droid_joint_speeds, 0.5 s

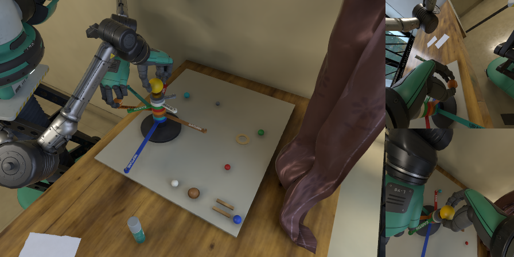R joints 62 34 -33 109 68 -90 -5, 515 -85 197, 0 0 -100, 55 83 0, 35, tips 15 20 124, 24 70 125, 6 70 125, -10 43 56, -22 41 51. L joints 114 27 -107 109 120 -44 -38, 382 -74 122, 0 0 -100, 26 97 0, 19, tips 13 -29 124, 24 -62 125, 5 -62 125, -11 -43 56, -22 -41 51. Torso joints 190. Base. Camera 632 -669 641, -1 68 -74, 100 1 0

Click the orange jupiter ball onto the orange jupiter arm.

[0.01, 0.00, 0.00, 0.00, 0.01, -0.01, 0.01, 0.61, -0.002, -0.046, 0.012, 0.003, 0.025, 0.006, 0.001, 0.022, 0.007, 0.000, 0.000, 0.000, 0.000, 0.000, 0.000, 0.00, 0.00, 0.00, 0.00, 0.00, 0.00, 0.00, 0.96, 0.000, 0.000, 0.000, 0.000, 0.000, 0.000, 0.000, 0.000, 0.000, 0.000, 0.000, 0.000, 0.000, 0.000, 0.000, 0.001, 0.000, 0.000, 0.000]
